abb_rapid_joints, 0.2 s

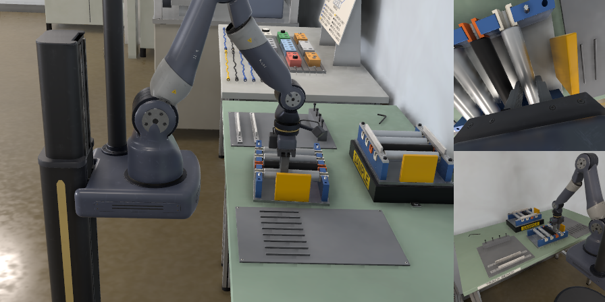R joints -5 30 112 0 38 10, 401 32 49, 0 0 -100, -7 -100 0, 29. Torso joints 523. Base. Camera 181 -1448 756, 4 92 -40, 100 -3 4
MoveAbsJ [-5.4,30.2,111.5,-0.3,38.3,9.6], vmax, fine, tool0;
g_MoveTo 29.0;
Set_torso [523.2];
Set_base [0.0,0.0,0.0];

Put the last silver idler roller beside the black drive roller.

MoveAbsJ [-5.5,30.5,111.5,-0.3,38.0,9.7], vmax, fine, tool0;
g_MoveTo 39.0;
Set_base [0.1,-0.1,0.0];
